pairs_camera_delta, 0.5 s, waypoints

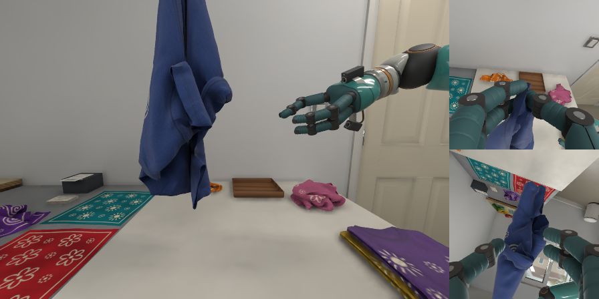R 140 -64 324, -92 38 10, 10 49 -87, 46, tips 0 -32 146, 12 31 147, -12 31 147. L -70 -361 280, 16 43 89, 98 -15 -11, 0, tips 0 5 142, 12 -5 144, -12 -6 145. Base. Head 0 8. Camera 1105, 0 -99 -14

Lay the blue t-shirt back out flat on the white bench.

R: position x=-40 y=-14 z=+1 rotation rx=-17.5 ry=+5.8 rz=+7.2 grip=+2 thumb thumb_x=+0 thumb_y=-2 thumb_z=+0 index index_x=+0 index_y=+1 index_z=+0 middle middle_x=+0 middle_y=+1 middle_z=+0 | L: position x=+0 y=+0 z=+0 thumb thumb_x=+0 thumb_y=-19 thumb_z=-11 index index_x=+0 index_y=+15 index_z=-8 middle middle_x=+0 middle_y=+18 middle_z=-9 | base forward=+0 left=+0 turn_left=+0.0
